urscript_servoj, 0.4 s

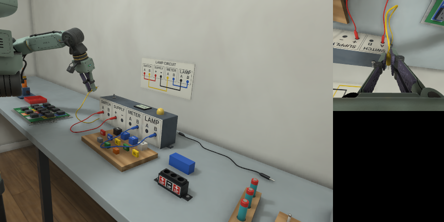R joints -64 102 59 138 -101 -94 -76, 585 -52 185, 37 -4 -93, 4 100 -3, 10. Torso joints 618. Base. Camera -147 -867 392, 85 45 -27, 49 -87 9
servoj([-1.1185, 1.7862, 1.0297, 2.4096, -1.7550, -1.6320, -1.3217])
rq_move(233)
set_torso([0.618])
set_base([0.000, 0.000, 0.0000])

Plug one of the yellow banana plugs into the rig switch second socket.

servoj([-0.8891, 1.7459, 1.2869, 2.3539, -1.7786, -1.6036, -1.3165])
rq_move(254)
